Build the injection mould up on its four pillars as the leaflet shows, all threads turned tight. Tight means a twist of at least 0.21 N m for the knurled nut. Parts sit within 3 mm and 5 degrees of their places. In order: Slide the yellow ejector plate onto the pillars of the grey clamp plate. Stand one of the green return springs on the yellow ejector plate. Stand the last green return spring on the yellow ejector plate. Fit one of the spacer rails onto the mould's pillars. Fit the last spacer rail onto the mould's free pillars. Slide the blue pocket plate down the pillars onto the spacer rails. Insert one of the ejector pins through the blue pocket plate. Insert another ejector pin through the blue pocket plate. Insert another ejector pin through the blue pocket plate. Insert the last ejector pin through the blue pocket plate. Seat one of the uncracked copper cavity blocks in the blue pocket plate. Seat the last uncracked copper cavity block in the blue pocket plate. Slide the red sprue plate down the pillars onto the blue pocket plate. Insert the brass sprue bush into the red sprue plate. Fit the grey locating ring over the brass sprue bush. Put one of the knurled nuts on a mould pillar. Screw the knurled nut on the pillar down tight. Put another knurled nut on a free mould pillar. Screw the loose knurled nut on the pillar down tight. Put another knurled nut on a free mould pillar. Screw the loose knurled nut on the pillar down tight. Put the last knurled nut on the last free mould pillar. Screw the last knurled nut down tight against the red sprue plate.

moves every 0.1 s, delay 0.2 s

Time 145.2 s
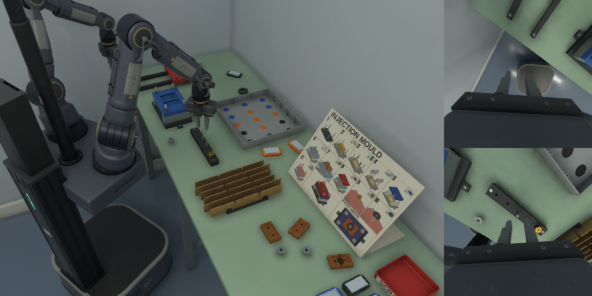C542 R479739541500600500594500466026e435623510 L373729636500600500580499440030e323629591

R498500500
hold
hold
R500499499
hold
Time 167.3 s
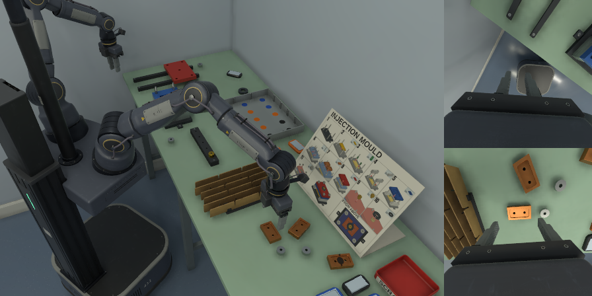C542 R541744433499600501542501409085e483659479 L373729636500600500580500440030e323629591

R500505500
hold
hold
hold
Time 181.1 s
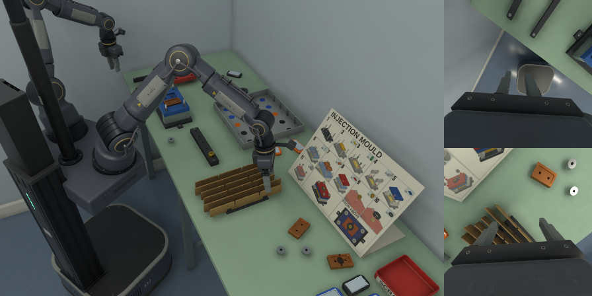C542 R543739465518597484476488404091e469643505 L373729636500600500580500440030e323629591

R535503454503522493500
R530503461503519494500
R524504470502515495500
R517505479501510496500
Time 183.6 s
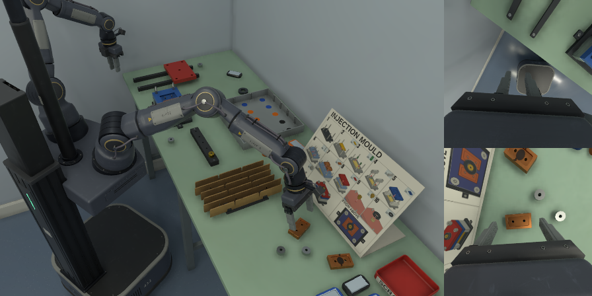C542 R565751436522596480433500426091e489671488 L373729636500600500580500440030e323629591

R498515499e504512503
R498512500e503510504
R499506500e502505501
R499501500
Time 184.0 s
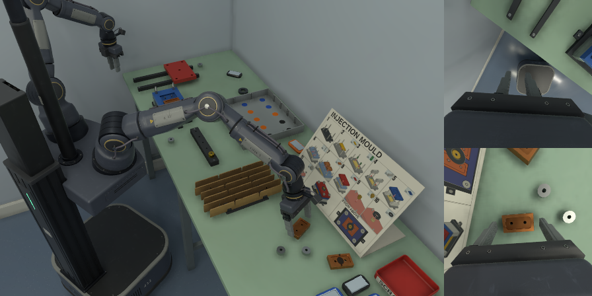C542 R565760436522596481433500426091e491675488 L373729636500600500580500440030e323629591

hold
hold
R499498500500500500460
R499499500500500500460
R499499500500500500460
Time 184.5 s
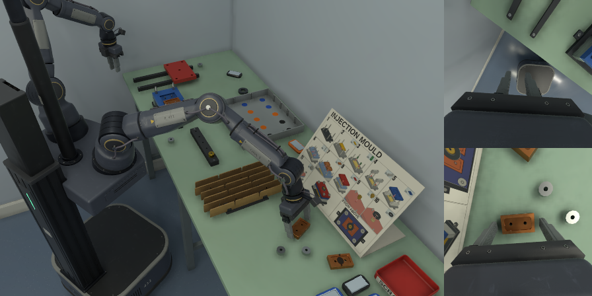C542 R565762436522596480433500426091e492676488 L373729636500600500580500440030e323628592

R499499500500500500460
R499498500500500500490
R499498500500500500490
R499498500500500500490
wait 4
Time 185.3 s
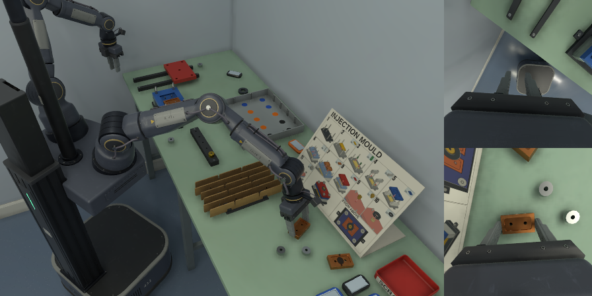C542 R565762436522596480433500426072e492677488 L373729636500600500580500440030e323628592

R499490500
R499481500
R499468500
R497460501500499500500
R492458507499496501500
R486461516499493502500
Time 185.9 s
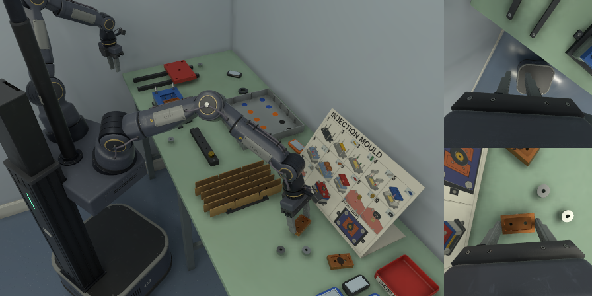C542 R565756437522596481433500426072e490673488 L373729636500600500580500440030e323628591

R477473529499488504500
R470483538500483505500
R465491545500480506500
R462493547500478506500e473468521
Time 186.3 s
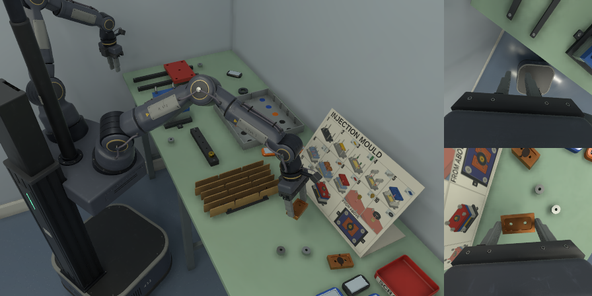C542 R560741443521596482441497419072e484660493 L373729636500600500580500440030e323628591

R460493550500477507500e470469520
R460493550500478506500e469470514
R461493550500477506500
R461493550500477506500
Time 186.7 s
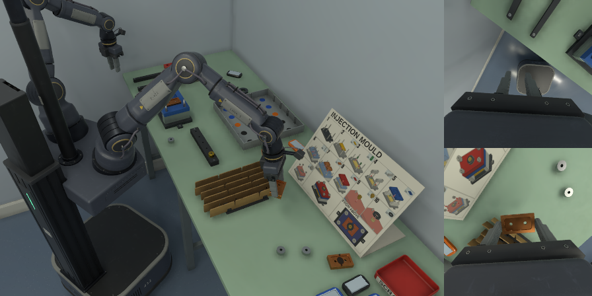C542 R545738463517598488469493405072e473645502 L373729636500600500580500440030e323629591

R461493549501477505500
R460493551501477505500
R460493550502477504500
R462493549502477504500
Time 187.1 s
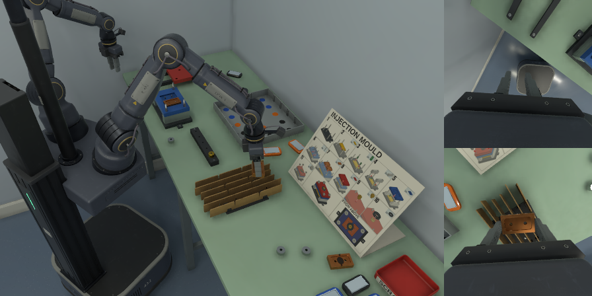C542 R530736484513599493502493400072e459634504 L373729636500600500580500440030e323629591

R460493550502476504500
R460493551502476504500e478489497
R461493551502477503500
R462494549503478503500
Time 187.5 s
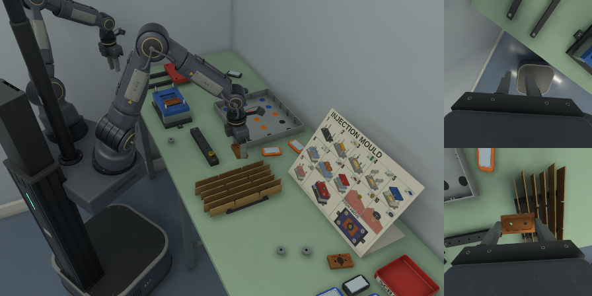C542 R514734505509600499536496407072e447626502 L373729636500600500580500440030e323629591

R461493549503477502500
R461493548503477502500
R462493548504477502500
R461493549504477502500
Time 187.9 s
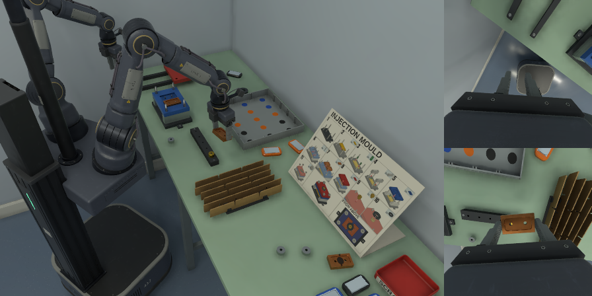C542 R498732526504600504565501424072e440623500 L373729636500600500580500440030e323629591

R461493550504477501500
R461493550505477500500
R462493549505477500500e493500514
R461493549505477500500e493501518
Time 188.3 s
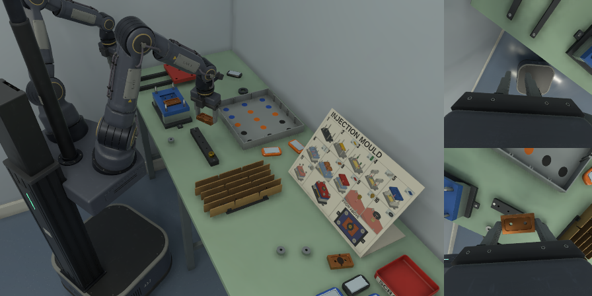C542 R482729547500600510586505450072e436622501 L373729636500600500580500440030e323629591

R460494550505477500500e494502520
R462495549506477499500e495504520
R461496550506477499500
R462497549506477499500
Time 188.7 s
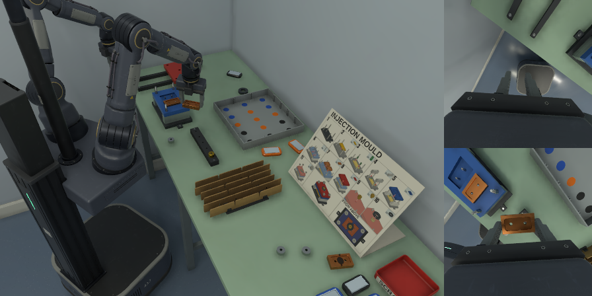C542 R466727568496599516598507481072e433622507 L373729636500600500580500440030e323628591

R462498549506477499500
R463498547507478498500
R468500541506481498500
R472503536506484498500
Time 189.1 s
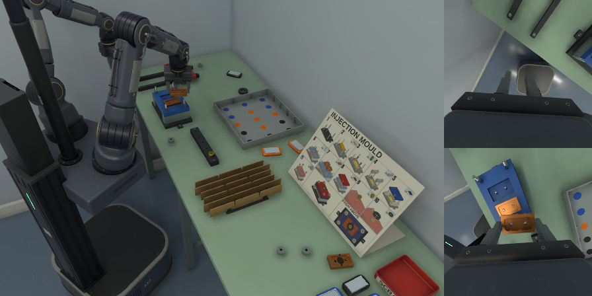C542 R450727590491597521599506516072e432624517 L373729636500600500580500440030e323629591

R480513526504488499500
R488522516503493499500
R496523506
R499517501501499500500
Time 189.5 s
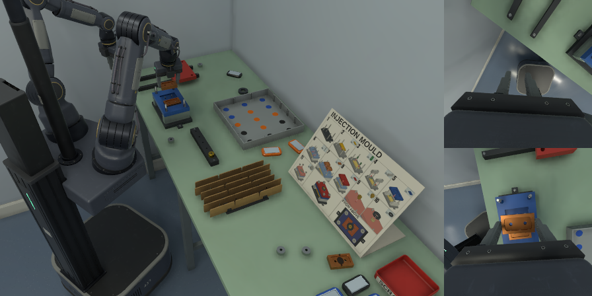C542 R438729605488596526592501539072e431628527 L372729636500600500580499440030e323629591

R500509499
hold
hold
hold
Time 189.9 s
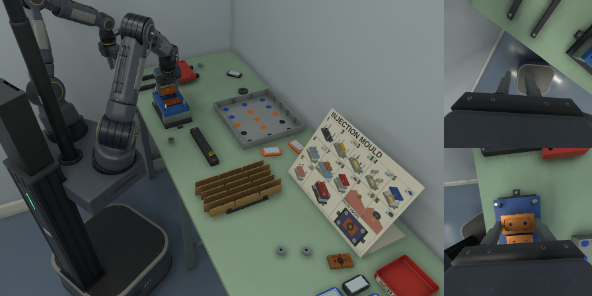C542 R437738607488596526591500542072e432632532 L373729636500600500580499440030e323629591

hold
R501498498
R502499498
hold
R500499498
hold
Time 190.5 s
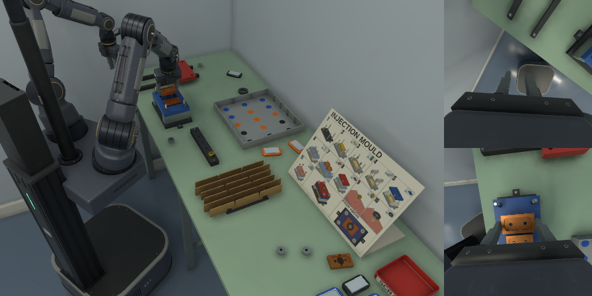C542 R437738607488596526591500542072e432632532 L372729636500600499580499440030e323629591

hold
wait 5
R500503498
R499508498501500500500
R499511498
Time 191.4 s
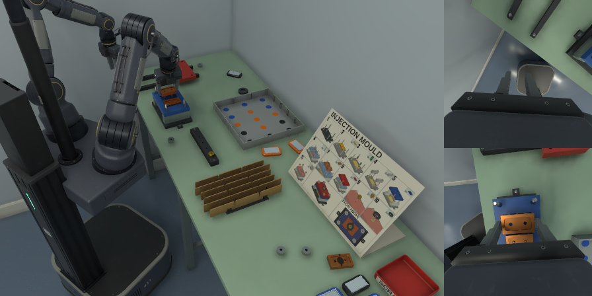C542 R437738607488596526591500542072e432632532 L373729636500600499580499440030e323629591

R500510499e499505508
R501509498
R500508498
R500505498
